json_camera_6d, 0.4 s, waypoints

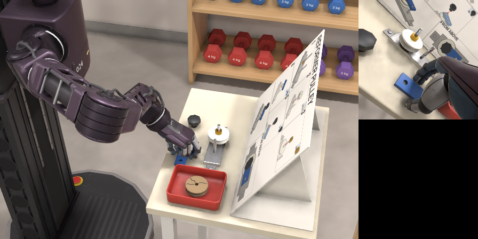R 9 86 1459, 5 74 67, 97 13 -20, 35, tips 12 15 104, 20 62 105, 6 63 105, -9 34 56, -18 33 50. Base. Camera 1063, -3 -74 -68
{"arm": {"position": [0.009, 0.086, 1.459], "rotation": [0.235, -0.664, 0.710, 0.971, 0.126, -0.204], "gripper": 0.035, "thumb": [0.012, 0.015, 0.104], "index": [0.020, 0.062, 0.105], "middle": [0.006, 0.063, 0.105], "ring": [-0.009, 0.034, 0.056], "little": [-0.018, 0.033, 0.050]}, "base": [0.000, 0.000, 0.000]}

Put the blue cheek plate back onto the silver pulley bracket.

{"arm": {"position": [0.009, 0.086, 1.459], "rotation": [0.236, -0.664, 0.710, 0.971, 0.126, -0.205], "gripper": 0.022, "thumb": [0.012, 0.020, 0.104], "index": [0.020, 0.054, 0.105], "middle": [0.006, 0.055, 0.105], "ring": [-0.009, 0.033, 0.056], "little": [-0.018, 0.033, 0.050]}, "base": [0.000, 0.000, 0.000]}
